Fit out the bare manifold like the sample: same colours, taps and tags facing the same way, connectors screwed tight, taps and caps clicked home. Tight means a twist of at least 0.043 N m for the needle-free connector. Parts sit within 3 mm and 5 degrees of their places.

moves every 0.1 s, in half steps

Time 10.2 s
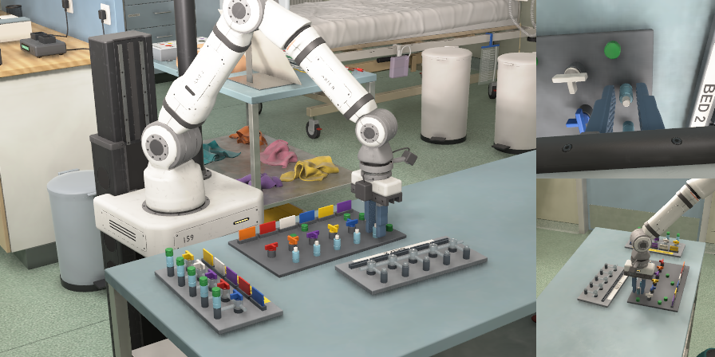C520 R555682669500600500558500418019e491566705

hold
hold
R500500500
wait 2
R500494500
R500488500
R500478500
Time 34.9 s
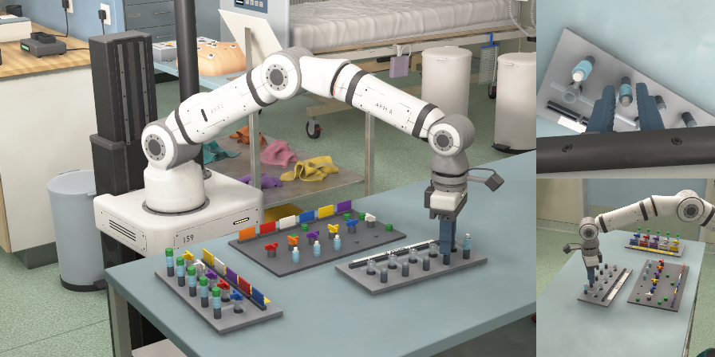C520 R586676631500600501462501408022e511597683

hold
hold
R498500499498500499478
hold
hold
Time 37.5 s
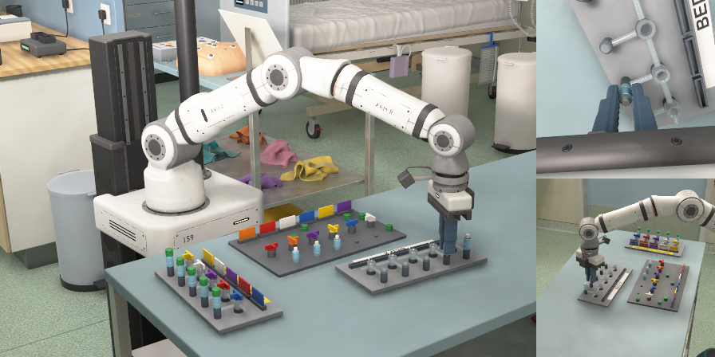C520 R585676631500600500487500599013e511597683

R500496500500542500500
R500496500500524500500
hold
hold
hold
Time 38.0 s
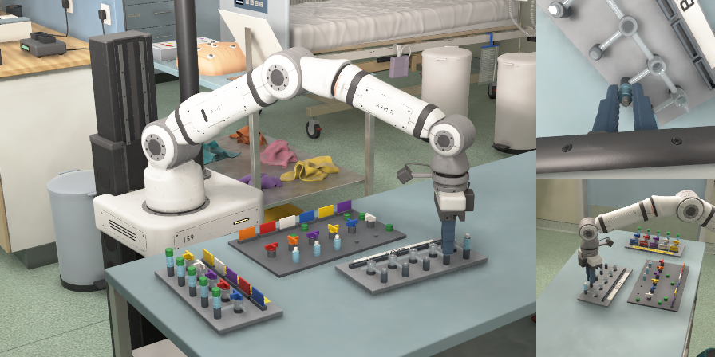C520 R585676631500600500507500600013e511597683

hold
R500496500500508500500
R500496500500514500500
hold
R500496500499504497500
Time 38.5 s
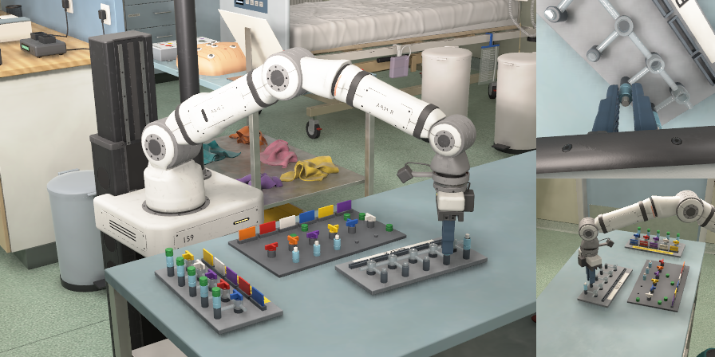C520 R586676631500600500513500599013e511597683

hold
R500496500500502500500
hold
hold
R500496500500500500510
R500496500500500500509
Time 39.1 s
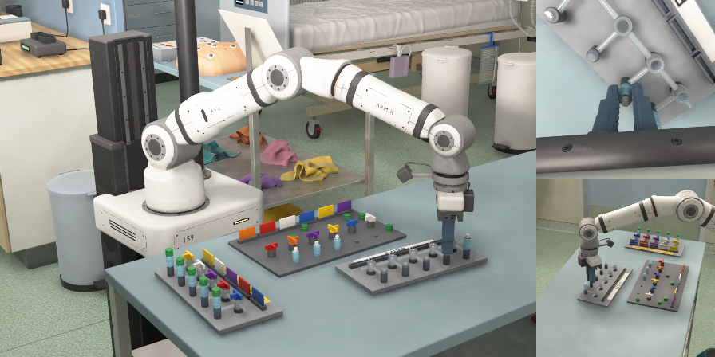C520 R586676631500600500514500599013e511597683

hold
R497498501
R497498501
R500474500
R497448501500498500500
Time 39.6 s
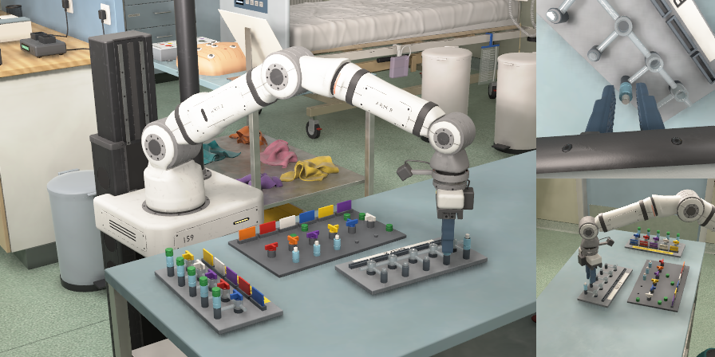C520 R585673631500600500514500599022e510596684

R489444507498484499500
R476456512500466500500
R459474519500442500500
R443486526500420500500
R432492532499408502500
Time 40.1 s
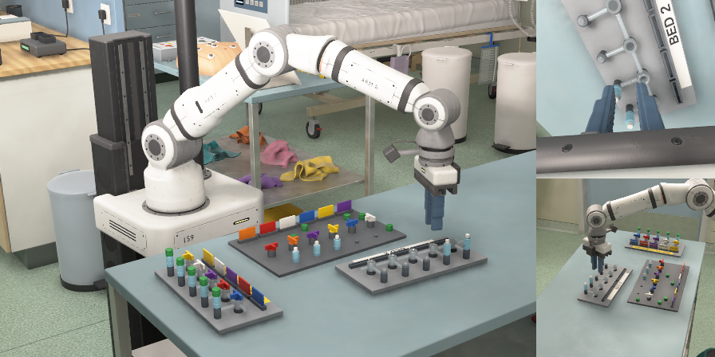C520 R577664635501600500473500596022e503584688

R432498534499404502500
R432500532499402502500
R432500532499402502500
R432498532501402503500
R432500532501402503500
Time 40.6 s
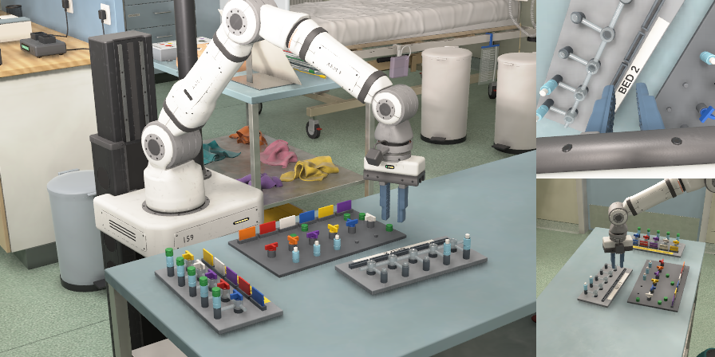C520 R559663643500600500408500539022e490569695

R433500530500402500500
R432498532500402500500
R432500532499402502500
R435508531499404502500
R441524527501414503500
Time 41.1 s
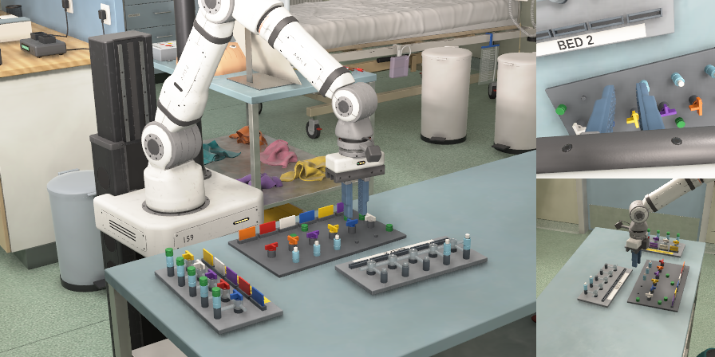C520 R541664651501600500413501451022e477559703

R451538522501430503500
R471544515499456502500
R486538508500480500500
R495522502500494500500
hold
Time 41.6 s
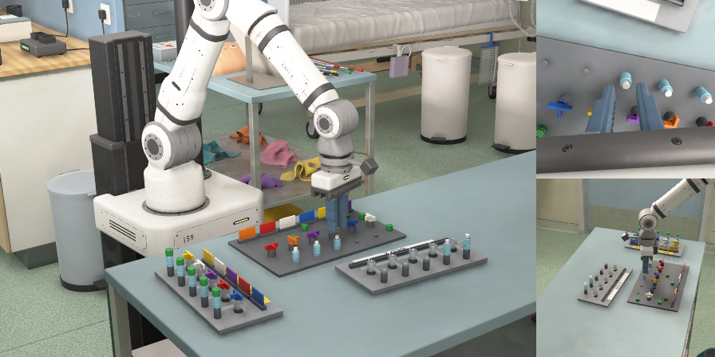C520 R533673654500600500435500424022e476559703

R500500500
hold
R500502500
R500510500
R499520502
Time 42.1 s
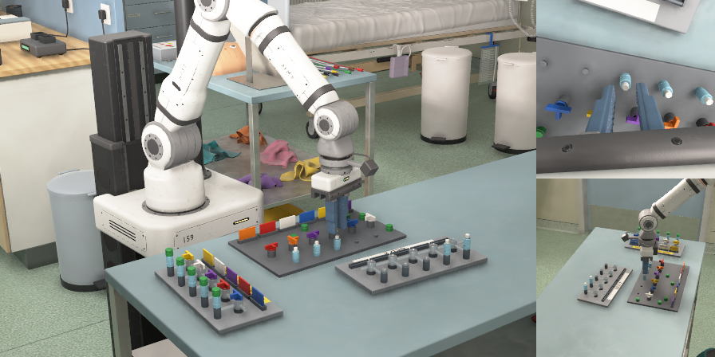C520 R533674654500600500435500424022e476559702

R500528500
R502530501
R500526500
R500520500
R500512500
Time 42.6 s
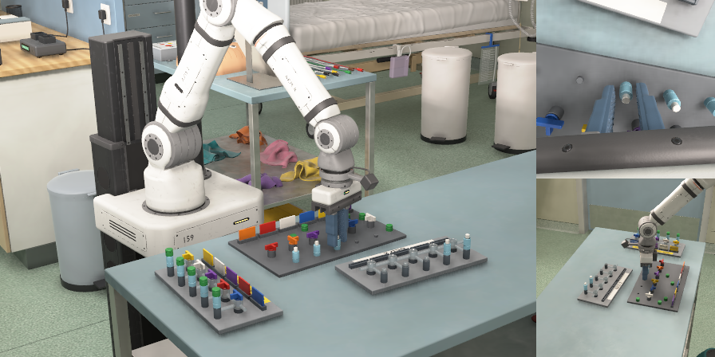C520 R533681654500600500435500424022e479561700

R500508500
hold
hold
R500500500500498500478
hold
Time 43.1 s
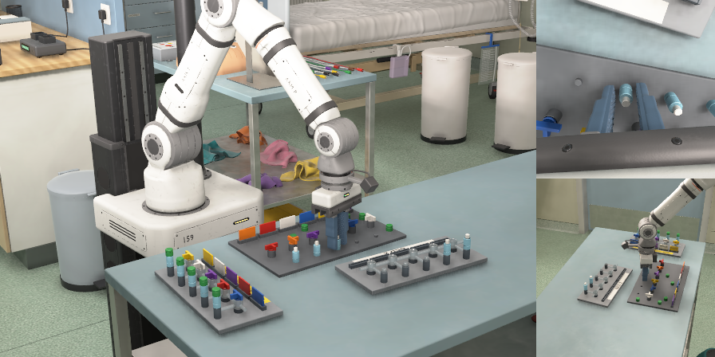C520 R534683654500600500436500423022e480562699

R500500500500500500500
hold
hold
hold
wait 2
R499492502
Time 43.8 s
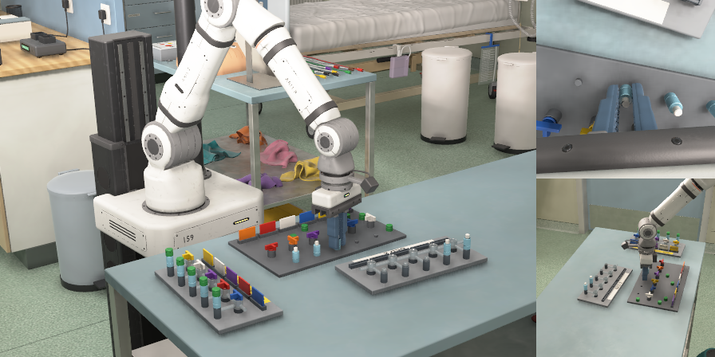C520 R534682654500600500436500423013e480562699

R499486502
R500478500
R501468498500498500500
R509452493500486500500
R518442486500468500500
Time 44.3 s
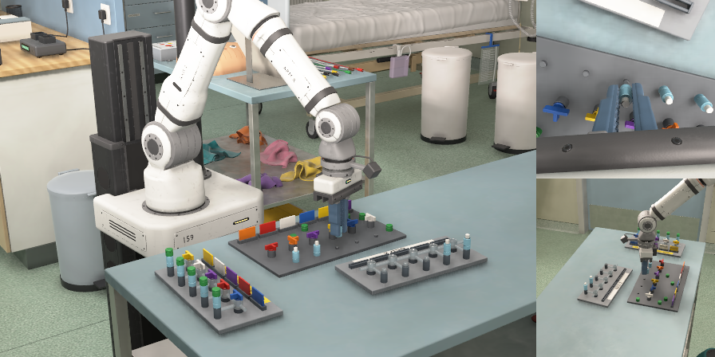C520 R535673654500600500442500419013e477560702

R535454475499438502500
R550474463499412502500
R557492457500398500500
R558498456500396500500
R557498457500394500500
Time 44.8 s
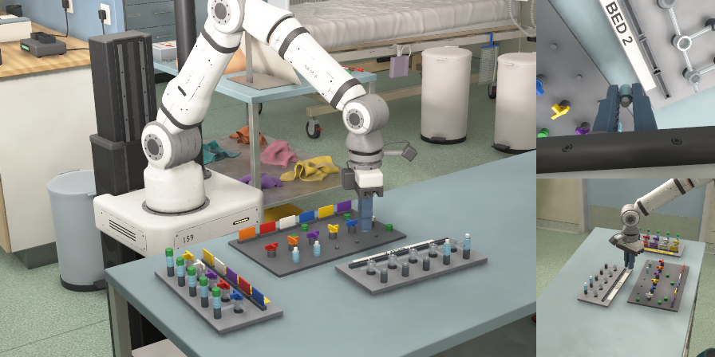C520 R548668644500600500522500402013e484565697

R561500459500394500500
R559500456498394499500
R559500456498394499500
R559500456498394499500
R557502457498396499500
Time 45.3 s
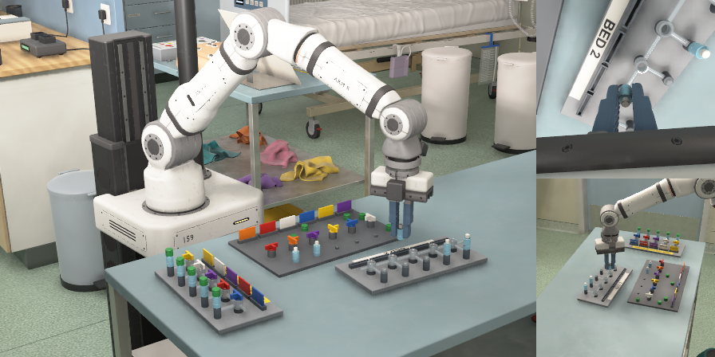C520 R565668632500600500593500464013e495577688

R554504459500400500500
R550508463500410500500
R536518473500434500500
R521520484498462499500
R507512494498484499500
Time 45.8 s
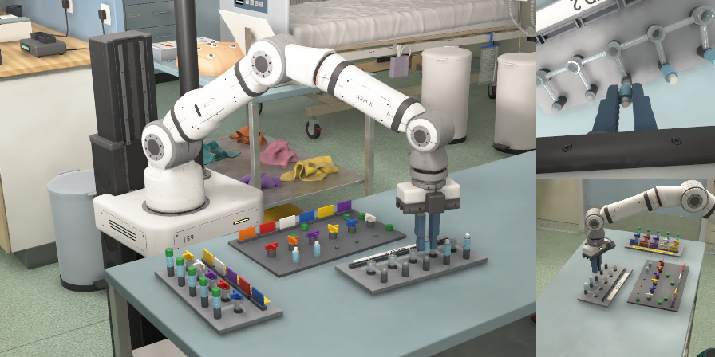C520 R574672625500600500597500524013e504590682

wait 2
R500498500500500500500
hold
R500500500
R500506500500506500500
R500512500500510500500
